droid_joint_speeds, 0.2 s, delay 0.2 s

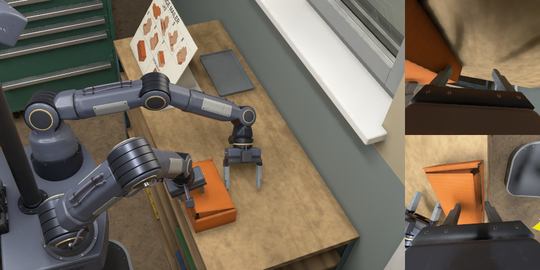R joints -4 33 11 120 127 -23 -33, 438 -95 914, 26 17 -95, -96 -1 -26, 57. L joints -16 84 -23 37 52 76 79, 618 -76 865, -20 -69 -69, 98 -13 -15, 96. Torso joints 542. Base. Camera 159 -958 2210, 22 63 -75, 95 -30 3

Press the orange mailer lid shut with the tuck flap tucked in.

[0.18, 0.25, 0.19, -0.33, 0.33, -0.48, -0.32, 0.49, 0.00, 0.00, 0.00, 0.01, 0.00, 0.00, 0.00, 0.13, 0.000, 0.000, 0.000, 0.00]
